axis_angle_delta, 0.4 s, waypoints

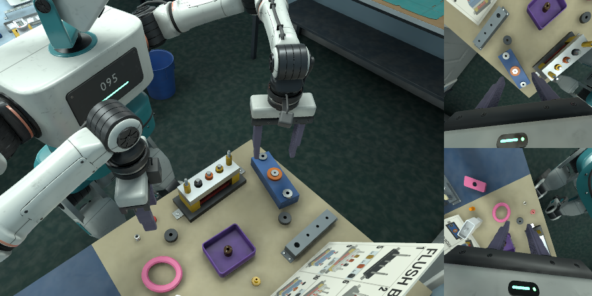R 366 -151 155, 0 0 -100, -66 75 0, 47. L 501 145 136, 0 0 -100, -81 -58 0, 76. Base. Camera 677 -333 745, -37 53 -77, 84 55 -2

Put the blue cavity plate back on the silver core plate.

right position: 0.0 0.0 0.0
left position: 0.8 0.7 -6.6; rotation: 0.00 0.00 1.00 21.8
base: 0.0 0.0 0.0
